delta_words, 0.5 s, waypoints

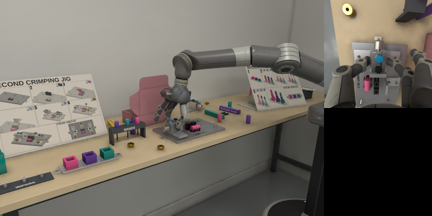R 55 373 1089, -15 99 -4, -58 -6 81, 36, tips 0 -31 175, 30 95 176, 0 29 177, -30 94 176. Base. Camera 1283, 0 27 96, 100 0 0

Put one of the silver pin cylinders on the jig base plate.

R right 1 down 6 tipaway 0 close 15t500542479i500500500m500439461r500500500 B500500500
